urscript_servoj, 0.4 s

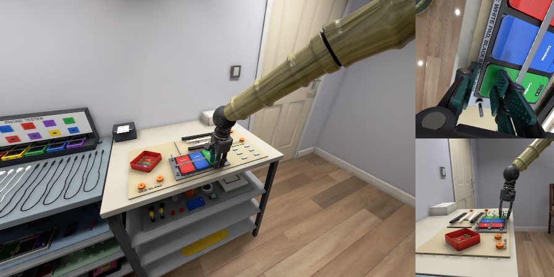R joints 148 16 29 114 -45 -40 120, 690 -76 41, 17 7 -98, 92 35 19, 30. Torso joints 400. Camera 140 -5 474, 87 -4 -50, -5 -100 0
servoj([2.5795, 0.2836, 0.5115, 1.9901, -0.7834, -0.6985, 2.0901])
rq_move(187)
set_torso([0.400])

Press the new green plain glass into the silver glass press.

servoj([2.5675, 0.3030, 0.5357, 1.9742, -0.7582, -0.7742, 2.0683])
rq_move(188)
